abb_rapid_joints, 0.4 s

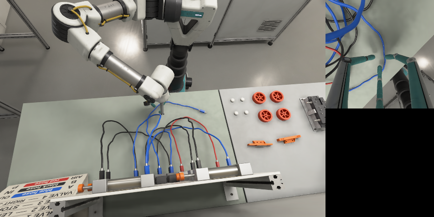R joints 122 40 -124 115 -77 68 51, 439 -113 37, 0 0 -100, -96 -27 0, 35, tips 0 -24 200, 21 12 199, -21 12 199. Torso joints 290. Base. Camera 797 -125 904, -38 3 -93, -6 100 6
MoveAbsJ [122.2,40.0,-123.5,114.9,-77.0,68.1,50.7], vmax, fine, tool0;
g_MoveTo 34.8;
Set_thumb [0.0,-23.6,199.5];
Set_index [20.8,12.2,199.1];
Set_middle [-20.7,11.7,199.2];
Set_torso [289.7];
Set_base [0.0,0.0,0.0];

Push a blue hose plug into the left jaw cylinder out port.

MoveAbsJ [125.3,36.9,-117.0,115.3,-72.1,71.4,38.4], vmax, fine, tool0;
g_MoveTo 35.0;
Set_thumb [0.0,-23.7,199.6];
Set_index [21.2,12.7,199.1];
Set_middle [-20.8,11.7,199.2];
Set_torso [291.0];
